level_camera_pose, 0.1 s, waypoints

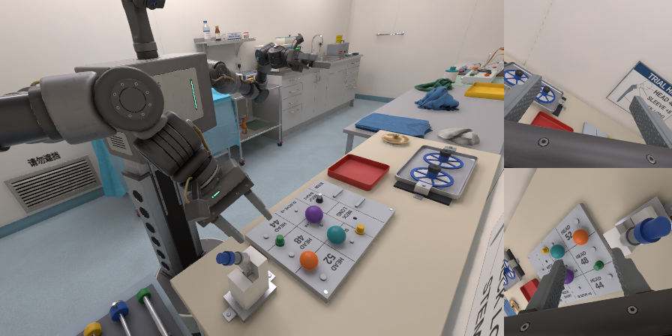R -22 309 321, 54 84 3, -80 52 -30, 57. L 255 112 964, 73 7 -68, -62 -35 -70, 110. Base. Camera 489, -4 50 86, 100 7 0
R494577330554584503420552470057 L564528491573507432438465430110 B500500500

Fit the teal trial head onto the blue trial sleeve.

R503580336551586499423546455057
